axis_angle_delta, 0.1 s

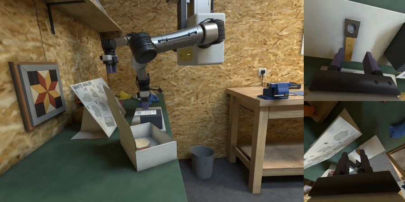R 552 -150 306, 0 0 -100, -67 -74 0, 30. L 365 9 77, 0 0 -100, 23 97 0, 52. Base. Camera 528 1013 343, -20 -95 -22, -98 21 -6

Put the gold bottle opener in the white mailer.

right position: 0.0 0.0 0.0
left position: 0.0 -0.3 -0.3
base: 0.0 0.0 0.0
